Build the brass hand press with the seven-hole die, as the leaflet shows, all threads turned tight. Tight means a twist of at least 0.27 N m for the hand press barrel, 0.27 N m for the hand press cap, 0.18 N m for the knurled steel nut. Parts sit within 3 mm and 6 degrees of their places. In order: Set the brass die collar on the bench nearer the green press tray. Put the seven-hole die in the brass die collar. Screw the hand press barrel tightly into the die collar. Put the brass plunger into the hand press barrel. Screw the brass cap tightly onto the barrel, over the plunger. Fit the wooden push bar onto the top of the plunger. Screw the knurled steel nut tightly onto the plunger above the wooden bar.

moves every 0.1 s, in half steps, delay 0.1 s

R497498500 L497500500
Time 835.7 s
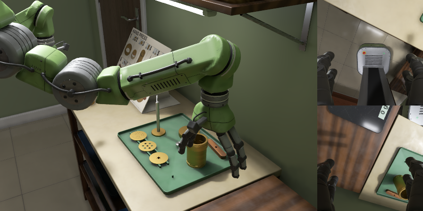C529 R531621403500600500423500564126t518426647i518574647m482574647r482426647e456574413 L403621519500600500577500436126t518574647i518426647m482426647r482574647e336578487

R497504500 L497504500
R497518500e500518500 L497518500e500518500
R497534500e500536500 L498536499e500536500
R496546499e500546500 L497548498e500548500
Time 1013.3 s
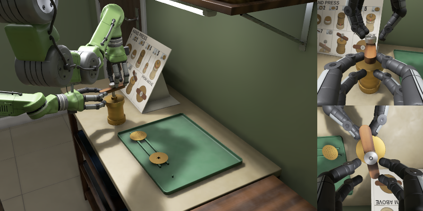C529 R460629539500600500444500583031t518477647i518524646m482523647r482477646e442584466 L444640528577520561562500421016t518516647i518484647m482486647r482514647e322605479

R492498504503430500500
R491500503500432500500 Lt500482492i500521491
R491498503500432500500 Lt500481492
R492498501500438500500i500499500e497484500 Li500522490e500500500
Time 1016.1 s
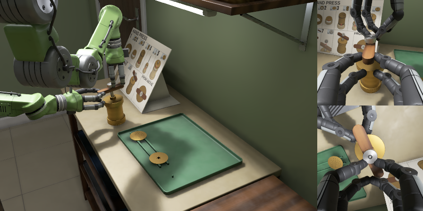C529 R460630536501600500482500598009t517489644i518514644m482505642r482494642e442587464 L442640527577519561562500422015t519513646i518481647m482486647r482514647e322604479

Rt500502499i500498499m500498499r500502499 Li500538480
Rt500500499i500500499m500500499r500500499 Lt500484493i500538480
Rt500499500i500501500m500501500r500499500
Rt501499500i500501500m500501500r500499500
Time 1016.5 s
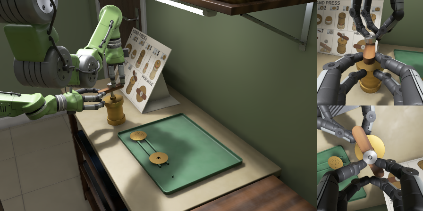C529 R460630536501600500482500598013t516487644i518516644m482506642r482492642e442587464 L443640527577519561562500422015t519515647i518483647m482486647r482514647e322604479

Rt501498500i500501500m500502500r500498500 Li500537480
Rt501493500i500506500m500510501r500492501
Rt502491501i500508501m500513503r500489503 Lt500481492
Rt502492501i500509501m500512503r500489503
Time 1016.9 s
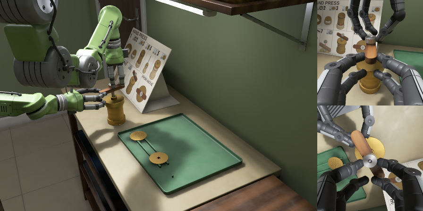C529 R459630536500600500482500598026t517480645i518522645m482514644r482486644e442587464 L444640527577519560562500421015t519517648i518486647m482486647r482514647e322605479

Ri500504502m500508503r500492503 Lt500478491
Rt501499501i500500501m500505502 Lt500478490i500534480
Ri500497501m500503501r500497501 Lt500477490
Rt500502500i500497500m500502500
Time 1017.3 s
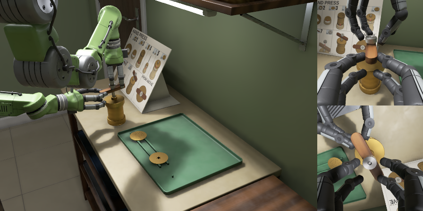C529 R459630536500600500482500598033t519476647i518525647m482522647r482478646e442587464 L443640527577520560562500421015t519517648i518486647m482486647r482514647e322605479

Lt500476489
R500498497500498500500r500499500
R498494499500488500500 Lt499475488
R499492502500472500500
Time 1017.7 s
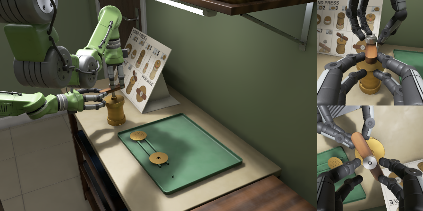C529 R459630536500600500478500598031t519477646i518524647m482523646r482477647e442587464 L443640527577520560562500421015t518517648i518486647m482486647r482514647e322605479

R495492507502448501500 Lt500474488
R494496508500428500500
R491498509500414500500 Lt500473487
R489498509500408500500
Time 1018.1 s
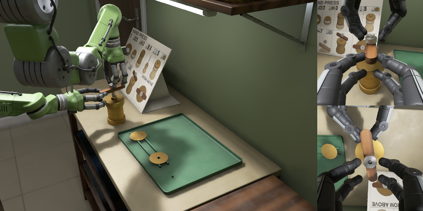C529 R458629538500600500436500577031t519477646i518524647m482523646r482477647e442585465 L443640527577520560562500421015t518517648i518486647m482486647r482514647e322605479

R488498506500416500500
R489498505500432500500e497484500 Lt500472486
R493500500500460500500e498488499 Le502496501
hold
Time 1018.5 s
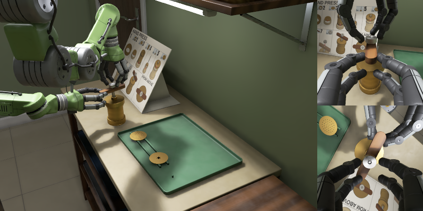C529 R456629540500600500408500538031t519477646i518524647m482523646r482477647e441582466 L443640527577520560562500421015t518517648i518485647m482486647r482514647e322604479

Lt500471485
R501496498
hold
Lt500471485
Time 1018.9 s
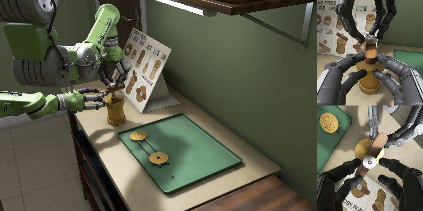C529 R456629540500600500407500538031t519477646i518524647m482523646r482477647e441582465 L444640527577520560562500421015t518516647i518485647m482486647r482514647e322604479

Rt500504500i500495500m500496500r500505500
Lt500471484i500535479
Rt500504500i500495500m500496500r500505500
R500498497t500504500i500495500m500496500r500505500
R500498497503504500500t500504500i500499500m500496500
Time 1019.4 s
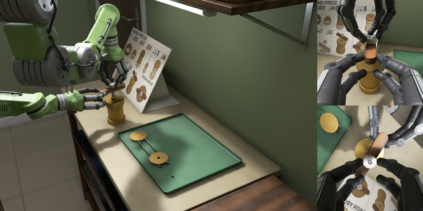C529 R456629539500600500407500538022t519481647i518519647m482519646r482482647e441582465 L444640527577520560562500421015t518516647i518485647m482486647r482514647e322604479

R501500496503510500500t500505498i500491496m500492497r500508497
R502502494500526500500t500514494i500477490m500480491r500520491
R505502493500548500500t500523489i500466482m500470484r500530483
R507502493500568500500t500523489i500466482m500475486r500525485
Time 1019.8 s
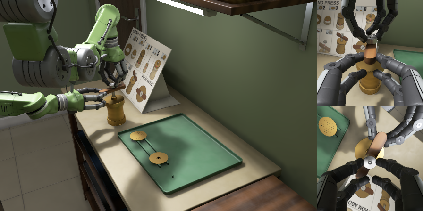C529 R457629539500600501416500554018t518483646i518517646m482506641r482495642e441583465 L443640527577520560562500421015t518515646i518483647m482486647r482514647e322604479

R507502490500578500500t500525488i500465481m500478488r500522487 Lt501473486
R506502487500578500500i500467482m500480489r500521488
R504502488500574500500t501524489i500467484m500481490r500520489
R501502491500556500500t502523489i500468484m500482490r500519489 Lt501476488
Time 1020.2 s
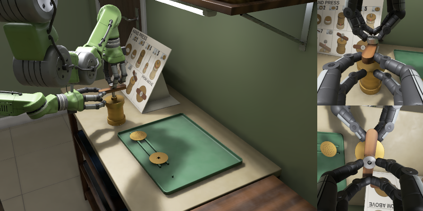C529 R458629537500600500455500589018t517482646i518517646m482505642r482495642e442586464 L443640528577520561562500421015t519512645i518480648m482486647r482514647e322604478

Rt502523490i499469485m500482491r500518490 Lt501477489
R498504496500510503500t502522490i499470485m500483491
Rt501520491i499472486m500484492r500517491 Lt500478490
R495502497500500500500i499473487m500485492r500516492
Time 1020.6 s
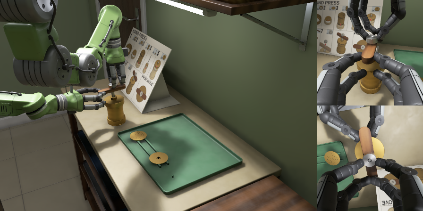C529 R459629537500600500467499594017t518483646i518516646m482506642r482495642e442586464 L443640527577520561562500421015t519512646i518480648m482486647r482514647e322604479

Rt501519492i499473488r500515492 Lt500479490
Rt501518493i499475489m500487494r500514493
Rt501509497i499487496m500493497r500507497
Rt500500499i500499500m500499500r500501500 Lt500480490
Rt500499500i500501500m500501500r500499500
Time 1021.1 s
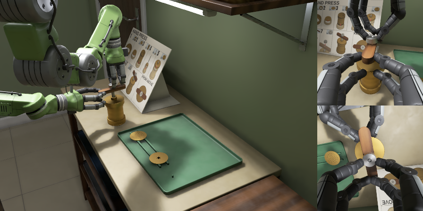C529 R459629537500600500467500594019t518482646i518517646m482506643r482494643e442586464 L443640527577520560562500421015t518512646i518480648m482486647r482514647e322604479

Rt500499500i500501500m500501500r500499500 Lt500481491
Rt500499500i500502500m500502500r500498500 Lt501481491
Rt500498499i500502499m500503499r500497499
Rt501495500i500505500m500510502r500489502
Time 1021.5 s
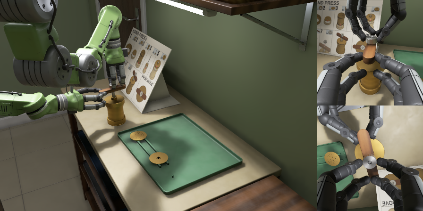C529 R458630537500600500467500594024t517479646i518520647m482509643r482492643e442586464 L443640527577520560562500421015t519514647i518482648m482486647r482514647e322604479

Ri500505500m500512503r500487503 Lt500480490
Rt501498500i500503500m500511503r500488503
Rt500501500i500501500m500507502
Rm500504501r500496501
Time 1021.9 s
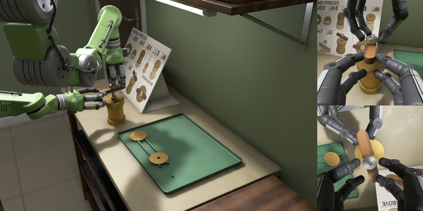C529 R458630537500600500467500594032t518476646i518524646m482521646r482479646e442586464 L443640527577520560562500421016t518515647i518484647m482486647r482514647e322604479

Rm500503501
hold
Lt500478490
R498496499500494500500r500499500
R497492500500482500500
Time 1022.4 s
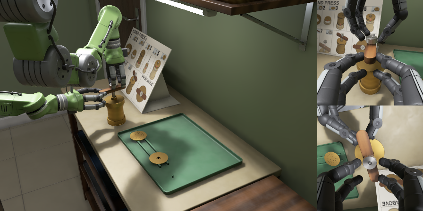C529 R458630537500600500466500594031t518477646i518524646m482523647r482477646e442586464 L443640527577520560562500421015t518515647i518484647m482486647r482514647e322604479

R497492505500462500500 Lt501477489
R494496505500438500500
R493498507500430500500
R491498506500434500500
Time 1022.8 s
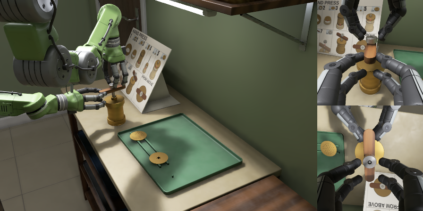C529 R458629538500600500437500578031t518477646i518524646m482523647r482477646e442585464 L443640527577520560562500421015t519515647i518484647m482486647r482514647e322604479

R492498504500438500500 Lt500476489
R491498503500436500500
R492500501501450498500
Lt500476488
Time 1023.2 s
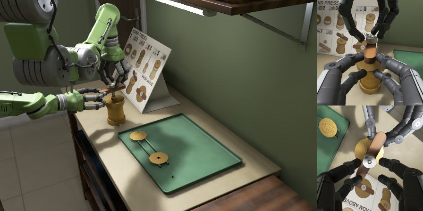C529 R456629539500600500408500540031t518477646i518524646m482523647r482477646e441582465 L443640527577520560562500421015t519515647i518484647m482486647r482514647e322604479

R500498497502494501500
hold
hold
Rm500499500 Lt500475488
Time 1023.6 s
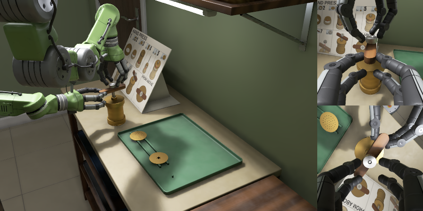C529 R456629539500600501407500537031t518477646i518524646m482523647r482477646e441583465 L443640527577520560562500421015t519515647i518484647m482486647r482514647e322604479

R500500497498502499500t500505500i500494500m500495500r500505500
R498500496t500509500i500490500
Rt500504500i500495500m500495500
Rt500499500i500501500m500495500r500505500
R500500497500506500500i500501499m500495500r500505500 Lt500475487
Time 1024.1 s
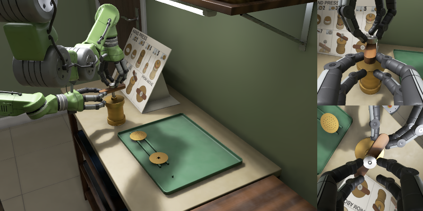C529 R456629539500600500407500538022t518481647i518519647m482519647r482481646e441582465 L443640527577520560562500421015t519515647i518484647m482486647r482514647e322604479

R502502497500516500500t500501500i500498499m500499500r500501500
R503502495500536500500t500513495i500481493m500485493r500515493
R507502493500556500500t500524489i500466483m500470483r500529484 Lt500474487
R509502491501572498500t500531484i500458474m500463475r500537476
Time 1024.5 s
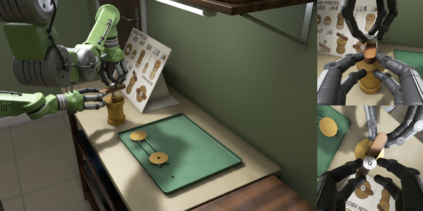C529 R456629539500600500413500549021t518482646i518518646m482513646r482486645e441583465 L443640527577520560562500421015t518515647i518484647m482486647r482514647e322604479

R508500489501578498500i500459475m500472481r500528482
R505500489502576501500t501530484
R504500491502568501500
R501500491500544500500
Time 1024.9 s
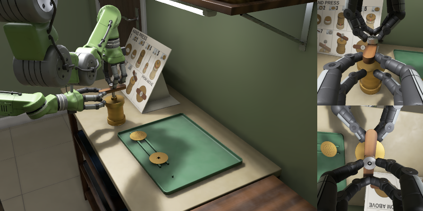C529 R458630537500600500455500589018t516483646i518516645m482505641r482495641e442587464 L443640528577520560562500421015t518512646i518481648m482486647r482514647e322604478

hold
Lt500478489
Lt500479489
Rt502523489i499468483m500478487r500521487 Lt500482490i500538478m500497500r500503500
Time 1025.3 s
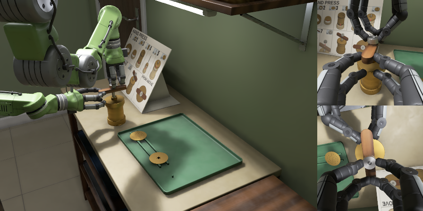C529 R459630536500600500466500594018t516483646i518516645m482505641r482495641e442587464 L443640528577520560562500421015t518511646i518480649m482486647r482514647e322604478

Rt501508497i500488496m500492496r500508496 Lt501489493i500533481m500491500r500508500
Rt500499500i500500501m500501500r500500501 Lt501497494i500526483m500486500r500513500
Rt500499500i500501500r500499500 Lt501504496i500518487m500483500r500516500
Rt500499500i500502500m500501500r500499500 Lt500506497i500513489
Ri500502499m500501499r500498499 Lt500504499i500506494
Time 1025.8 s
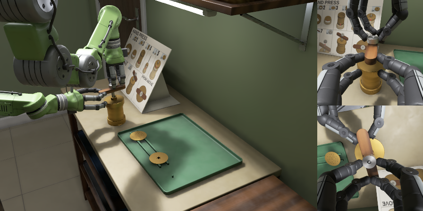C529 R458630536500600500467500594022t516480646i518518646m482507642r482493642e442587464 L443640528577520560562500421017t519521644i518487642m482472647r482528647e322604479

R498496499t501495500i500505500m500508501r500492501 Lt500504500i500501498
R498482499t502488500i500512500m500518503r500482503e502484501 Lt500504500i500495501e500502500
R500464497t502489500i500510501m500519504r500481504 L498498496t500504501i500490503r500501500
R498446489t501495500m500515503r500485503 L488498489t500506503i500484506
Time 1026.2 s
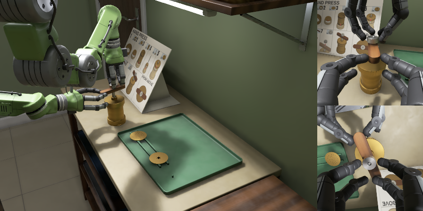C529 R458628536500600500467500594038t517472646i518526646m482518644r482482644e442585464 L443640527577520561562500421023t519527644i518488640m482467647r482532647e322604479

R497436481m500509502 L476500478t500505503i500483506
R490444462r500496501e493460468 L462500466t500504502i500486505e483492510
R485458441e488462448 L454500458i500492502e477490518
R482472429e485470434 L449498455e476488527
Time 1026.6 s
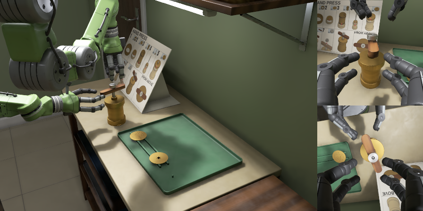C529 R457616531500600501467500594045t518469646i518530647m482529646r482471646e440578457 L438640523577520560562500421047t519533647i518469646m482467647r482533647e315602484

R483480430m500501500r500499500e486480436 L452498454e477480579
R487488445 L462498464
R492494463 L474500474
R497498481
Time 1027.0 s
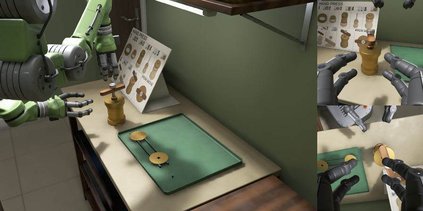C529 R454612518501600501467499594044t518469646i518530647m482530647r482470647e438575446 L428640515577520560562500421049t519533647i518467647m482467647r482533647e312598498

L496500495
hold
R500500497
hold
